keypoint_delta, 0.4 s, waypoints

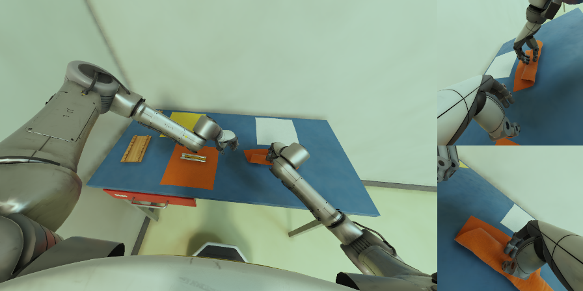R 278 635 438, 1 100 6, 10 -6 99, 14, tips 16 36 134, 25 66 136, 7 65 135, -11 66 131. L 48 585 453, -1 100 -1, -82 -1 -57, 41, tips 14 -22 134, 25 -80 136, 7 -79 136, -11 -80 132. Base. Head 6 50. Camera 796, 0 77 64, 100 0 0

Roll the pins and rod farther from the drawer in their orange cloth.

R500503500500500495501500504t500500501i500502500m500500501r500500500 L500500501504501502497500497t500500500i500500500m500501500r500501500 E500500
